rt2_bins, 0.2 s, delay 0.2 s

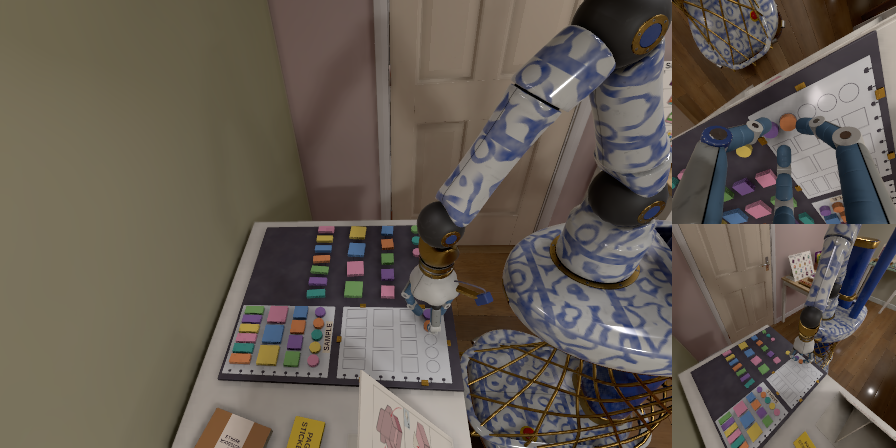R 395 120 44, 1 0 -100, 85 53 0, 33, tips 0 -25 147, 21 12 147, -21 12 147. Base. Camera 473 565 715, 14 -72 -68, -99 -9 -11

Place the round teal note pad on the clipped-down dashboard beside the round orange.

0 130 98 129 128 128 143 195 128 128 128 128 128 128 128 128 128 128 128 128
